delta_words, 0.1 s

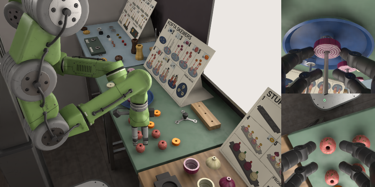R -11 722 700, 0 100 0, -8 0 100, 33, tips 18 -25 147, 18 24 146, -18 25 146, -18 -25 146. L -44 741 997, 24 83 51, -91 0 42, 36, tips 18 24 147, 18 -28 147, -18 -16 145, -18 15 145. Base. Camera 795, 0 59 80, 100 1 0

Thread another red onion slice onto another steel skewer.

R right 0 open 1t501500500i500500500m500500500r500500500 L right 0 close 14t500499499i500500500m500503499r500497498 B500500500
